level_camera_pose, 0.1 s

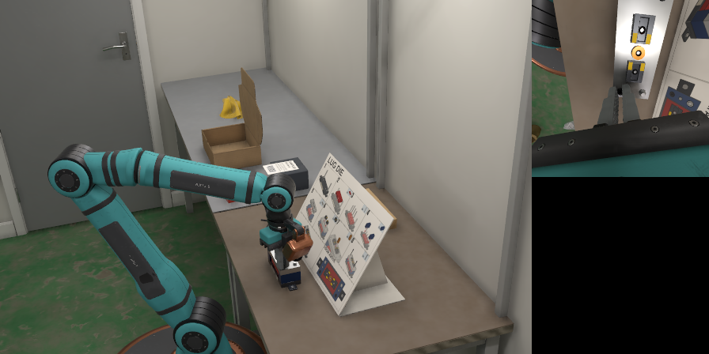R -20 1033 1483, 0 100 0, 83 0 55, 8. Base. Camera 1108, -3 46 89, 100 6 0
R495758621500600500583500555008 B500500500

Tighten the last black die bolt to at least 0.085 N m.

R495758621500600500600500499000
